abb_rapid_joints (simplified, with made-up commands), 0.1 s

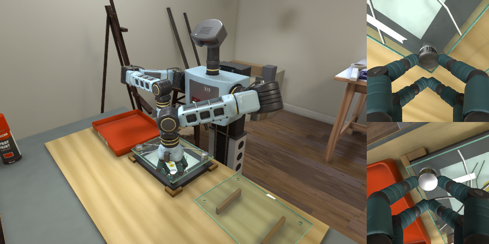R joints 102 27 -89 119 -78 91 -158, 343 -29 84, 0 0 -100, 34 94 0, 22, tips 19 -19 131, 19 19 131, -19 7 127, -19 -4 127. L joints 126 41 -127 93 -64 78 165, 507 224 84, 0 0 -100, -56 83 0, 22, tips 19 19 131, 19 -19 131, -19 -6 127, -19 5 127. Torso joints 724. Base. Camera 871 707 613, -58 -67 -47, -74 67 -2
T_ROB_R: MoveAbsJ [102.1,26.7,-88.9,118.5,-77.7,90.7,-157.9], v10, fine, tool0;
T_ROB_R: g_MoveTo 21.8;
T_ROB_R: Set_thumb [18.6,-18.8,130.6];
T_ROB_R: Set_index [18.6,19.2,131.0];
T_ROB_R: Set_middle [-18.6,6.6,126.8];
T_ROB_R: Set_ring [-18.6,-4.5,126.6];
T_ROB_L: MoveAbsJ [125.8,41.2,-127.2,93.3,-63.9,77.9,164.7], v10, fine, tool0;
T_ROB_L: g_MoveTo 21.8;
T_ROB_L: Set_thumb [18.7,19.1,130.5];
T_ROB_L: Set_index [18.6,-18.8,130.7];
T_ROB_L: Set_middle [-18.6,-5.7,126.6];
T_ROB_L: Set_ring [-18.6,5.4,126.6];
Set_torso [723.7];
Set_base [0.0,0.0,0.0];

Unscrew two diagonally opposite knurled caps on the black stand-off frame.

T_ROB_R: MoveAbsJ [102.2,26.8,-89.1,118.6,-77.6,90.5,-154.7], v10, fine, tool0;
T_ROB_R: g_MoveTo 9.3;
T_ROB_R: Set_thumb [18.6,-20.3,130.6];
T_ROB_R: Set_index [18.6,19.7,131.0];
T_ROB_R: Set_middle [-18.6,8.1,126.8];
T_ROB_R: Set_ring [-18.6,-5.0,126.6];
T_ROB_L: MoveAbsJ [125.5,41.1,-126.7,93.4,-64.5,77.8,161.4], v20, fine, tool0;
T_ROB_L: g_MoveTo 20.8;
T_ROB_L: Set_thumb [18.2,20.2,130.5];
T_ROB_L: Set_index [18.6,-20.4,130.7];
T_ROB_L: Set_middle [-18.6,-6.3,126.7];
T_ROB_L: Set_ring [-18.6,6.9,126.7];
Set_base [0.1,0.0,0.0];
